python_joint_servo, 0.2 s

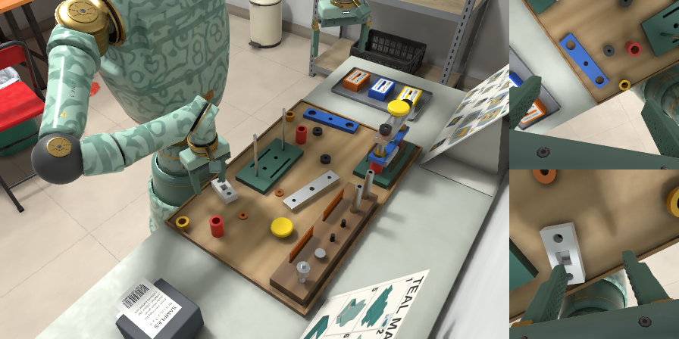R joints 69 52 -92 129 94 -101 127, 328 -197 63, 0 -1 -100, -29 -96 1, 60. L joints 82 43 -58 111 150 -150 82, 438 209 280, 1 0 -100, -71 -71 0, 110. Torso joints 356. Base. Camera 870 -676 822, -45 54 -71, 79 61 -4
right.servo_j([1.211, 0.910, -1.599, 2.260, 1.640, -1.757, 2.218])
right.gripper.move(0.060)
left.servo_j([1.435, 0.752, -1.021, 1.944, 2.619, -2.625, 1.433])
left.gripper.move(0.110)
torso.move(0.356)
base.move(0.000, 0.000, 0.000)

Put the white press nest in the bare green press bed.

right.servo_j([1.217, 0.816, -1.608, 2.218, 1.641, -1.768, 2.326])
left.servo_j([1.436, 0.751, -1.021, 1.945, 2.619, -2.624, 1.434])
